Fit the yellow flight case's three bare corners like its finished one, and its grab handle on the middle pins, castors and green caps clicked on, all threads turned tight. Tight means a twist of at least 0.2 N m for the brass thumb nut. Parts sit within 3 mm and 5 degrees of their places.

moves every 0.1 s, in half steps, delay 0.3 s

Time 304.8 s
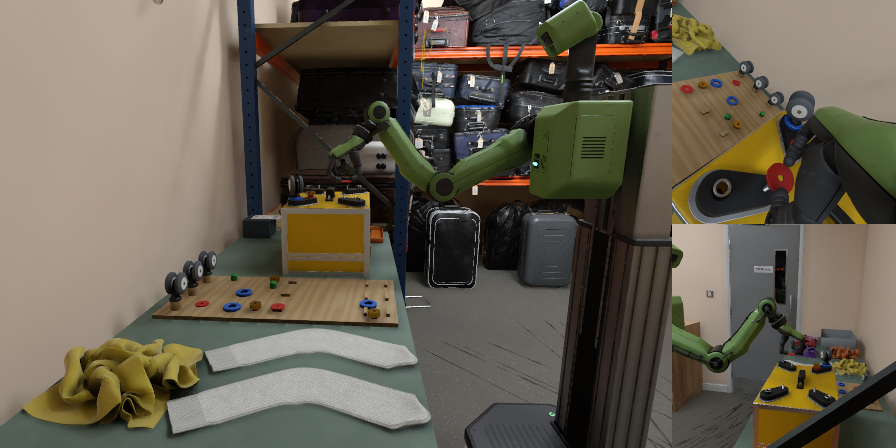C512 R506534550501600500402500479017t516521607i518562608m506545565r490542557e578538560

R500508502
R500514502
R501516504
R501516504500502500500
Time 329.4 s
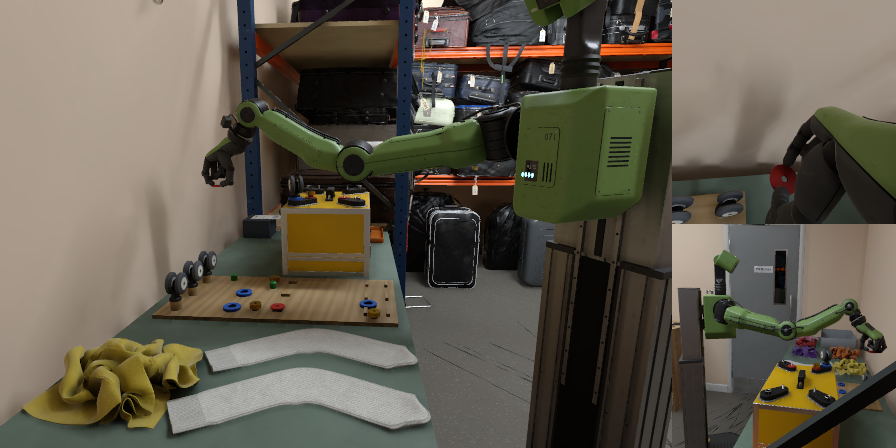C512 R423534531491599488421500562016t516522607i518562609m506545565r490542558e514516514

B500500436
B500500443
R500500498 B500500450
B500500458
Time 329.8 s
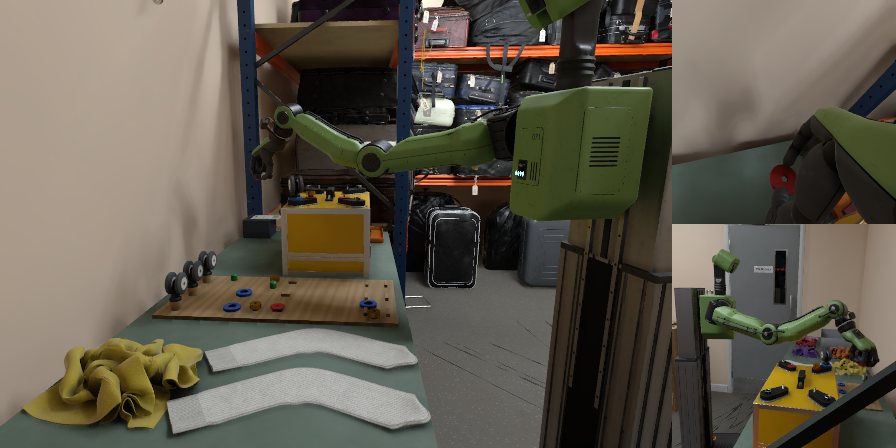C512 R444534575488599491437500578016t516522607i518562609m506545565r490542558e530516538

R499500496 B500500467
B500500476
B500500486
R499500496 B498500495
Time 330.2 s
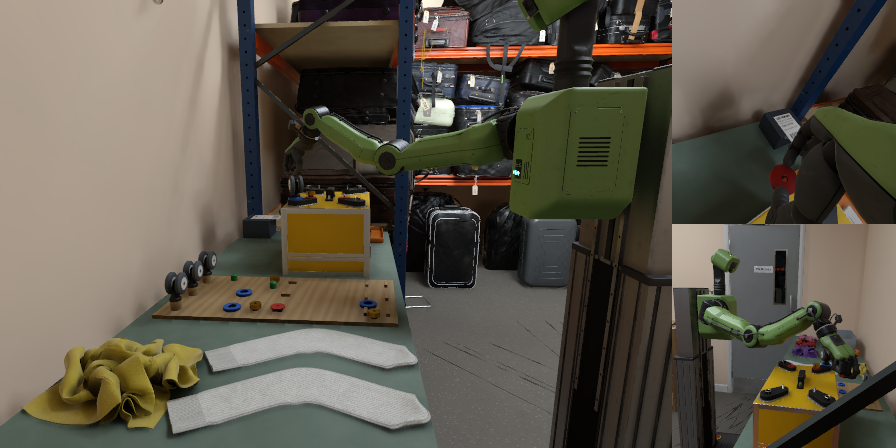C512 R465534602487599493450500587016t516522607i518562609m506545565r490542558e543516552

B489500500
B475500501
B463500500
B461500500
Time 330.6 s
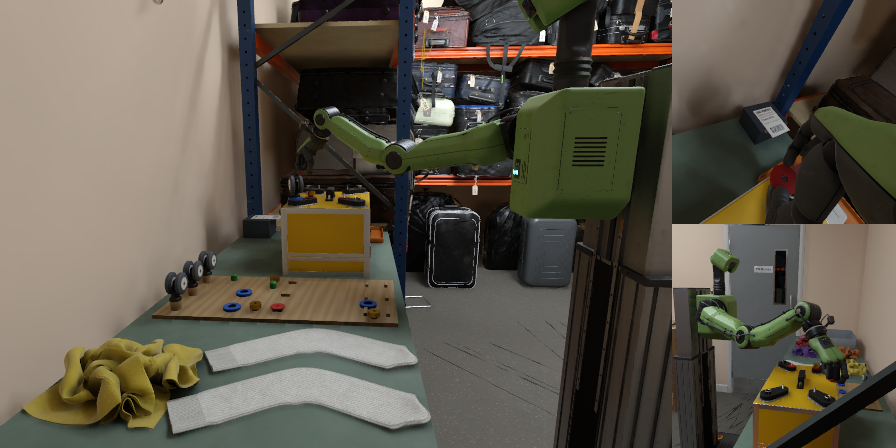C512 R472534609486599493454500589016t516522607i518562609m506545565r490542558e550516556

B470500500
hold
B499500504
B502500508
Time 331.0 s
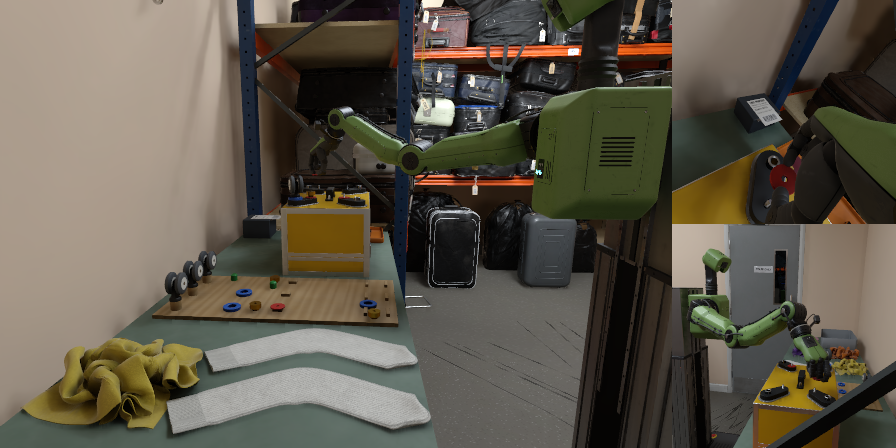C512 R488533608486599493454500589016t516522607i518562609m506545565r490542558e565516554

B501500508
hold
hold
hold
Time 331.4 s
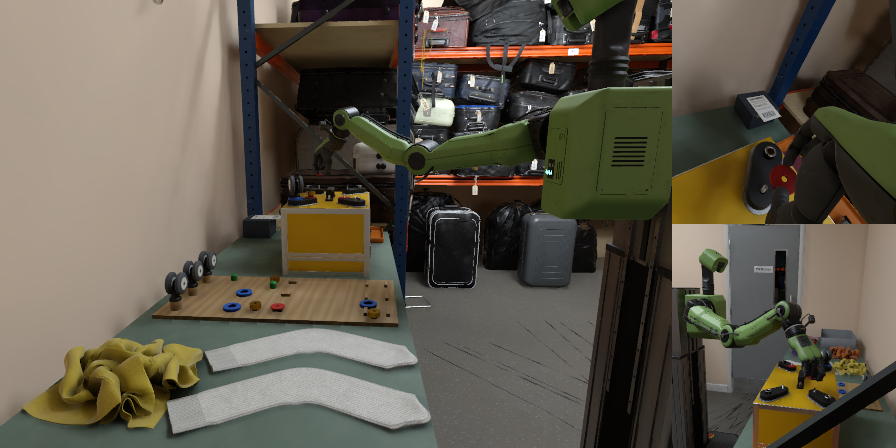C512 R486535606487599493453500588016t516522607i518562609m506545565r490542558e564516553

hold
hold
hold
R500506498
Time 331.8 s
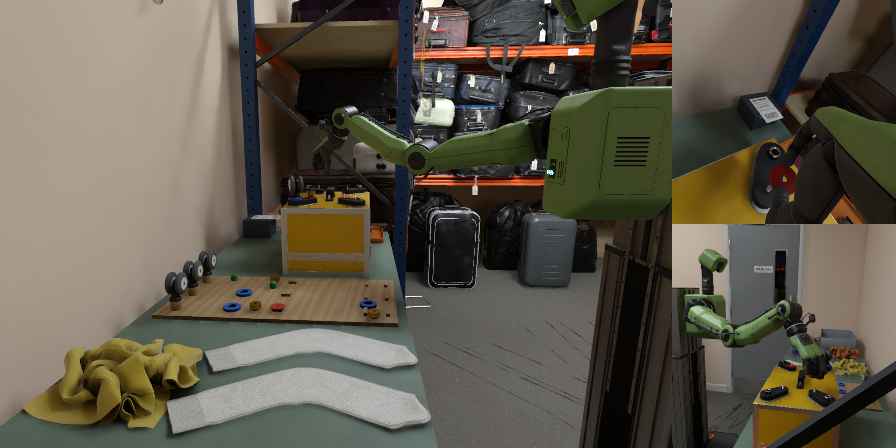C512 R486534605486599493453500588016t516522607i518562609m506545565r490542558e563516553

R498514498
R498518498
R500516498
R500508498500500500500
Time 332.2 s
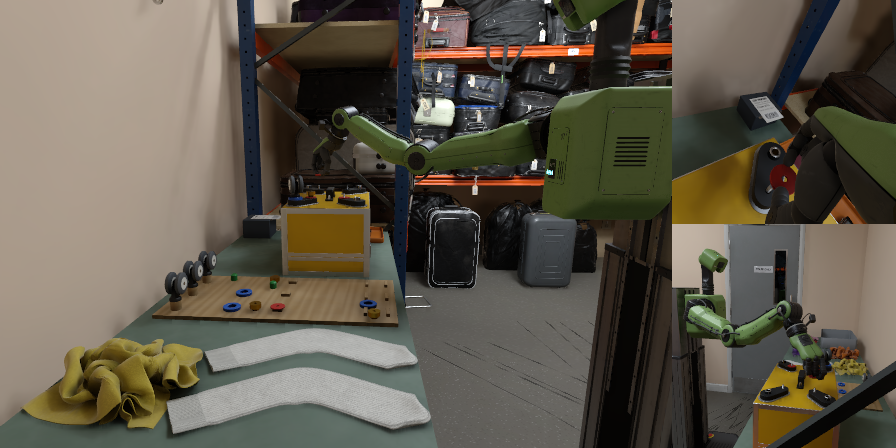C512 R486534605486599493453500588016t516522607i518562609m506545565r490542558e563517553

R500502500
hold
hold
hold
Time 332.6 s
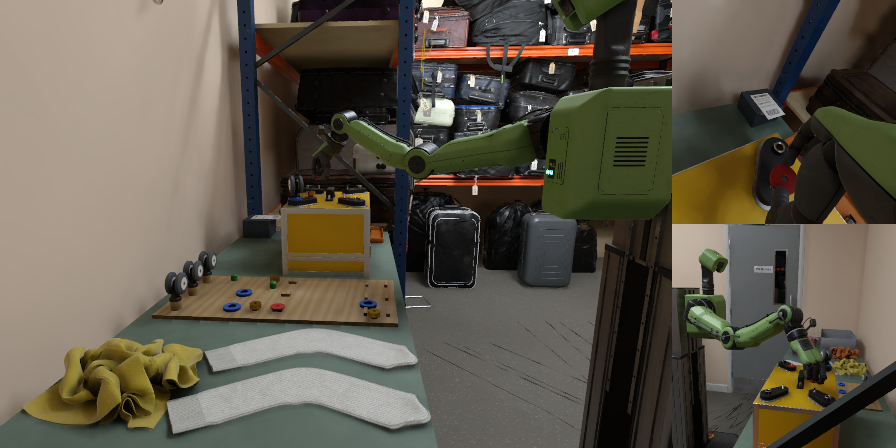C512 R486538605487599493453500588016t516522607i518562609m506545565r490542558e564519553

R500502500
R500506502
R498516502
R495520503
R498520502t500503498
R500516502500500500500
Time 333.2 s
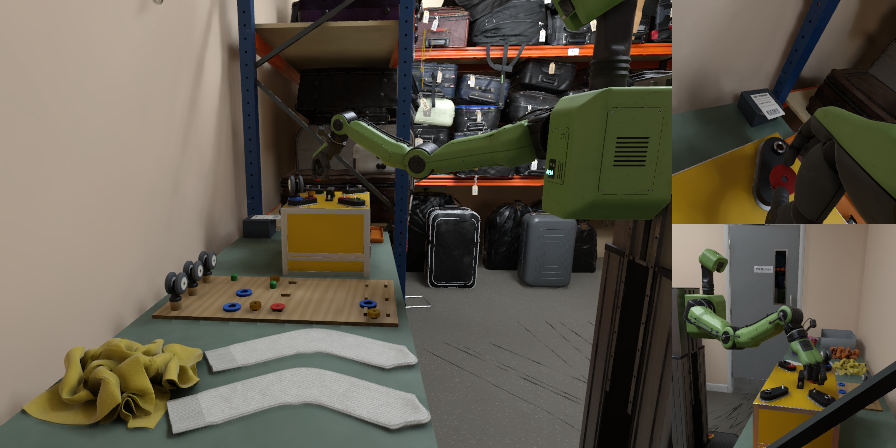C512 R486538605487599493453500588016t516522607i518562609m506545565r490542558e564518553

R500512500
hold
R500502498500500500500
hold
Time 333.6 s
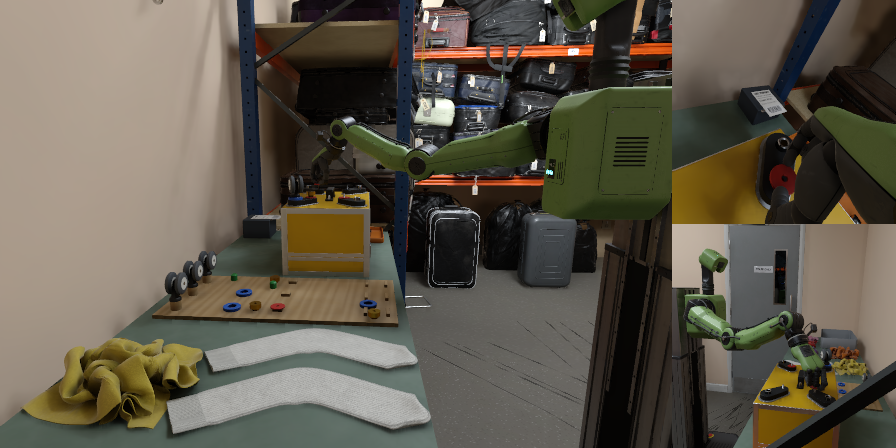C512 R485542606487599493453500588016t516522607i518562609m506545565r490542558e564520552

R500500500
hold
hold
R500504500
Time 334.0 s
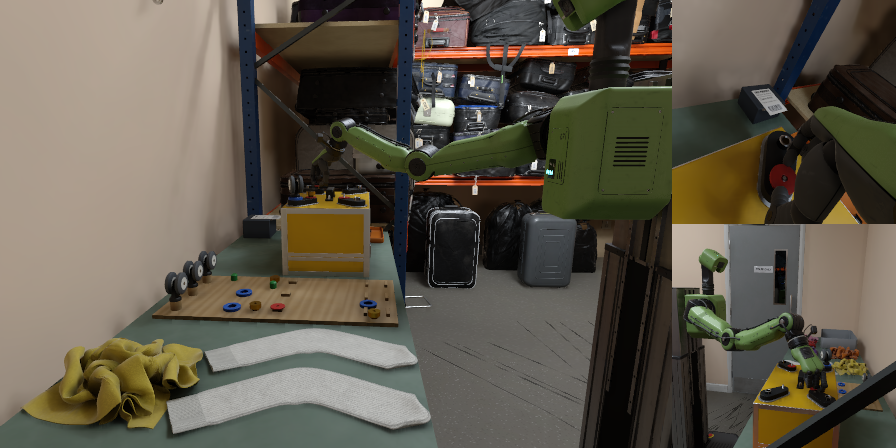C512 R485543605487599493453500588016t517522607i518563609m506545565r490542558e564520552

R500508500
R500510498
R500510498500502500500
hold
hold
